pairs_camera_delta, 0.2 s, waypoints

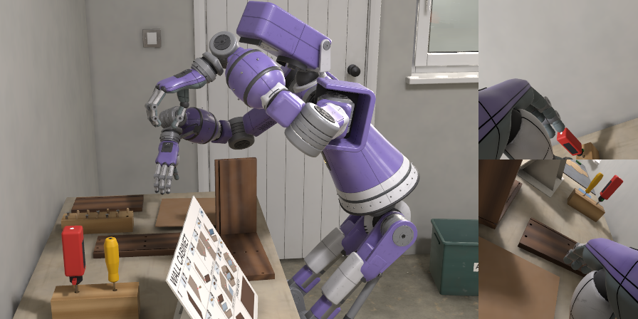R -213 82 2063, 0 96 26, -13 26 -96, 96, tips 15 -26 115, 21 119 116, 4 120 117, -13 121 113. L -176 -89 1547, -23 95 19, 89 13 43, 34, tips 15 -22 124, 21 -71 125, 4 -71 125, -13 -71 121. Base. Camera 791, -1 -96 -29

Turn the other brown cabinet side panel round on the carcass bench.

R: position x=-1 y=+1 z=-2 rotation rx=+0.2 ry=+0.0 rz=-0.1 thumb thumb_x=+0 thumb_y=+0 thumb_z=+0 index index_x=+0 index_y=+0 index_z=+0 middle middle_x=+0 middle_y=+0 middle_z=+0 ring ring_x=+0 ring_y=+0 ring_z=+0 | L: position x=-1 y=+2 z=-2 rotation rx=+0.2 ry=+0.0 rz=-0.1 grip=+1 thumb thumb_x=+0 thumb_y=+0 thumb_z=+0 index index_x=+0 index_y=-1 index_z=+0 middle middle_x=+0 middle_y=+0 middle_z=+0 ring ring_x=+0 ring_y=+0 ring_z=+0 | base forward=+20 left=+26 turn_left=+3.4
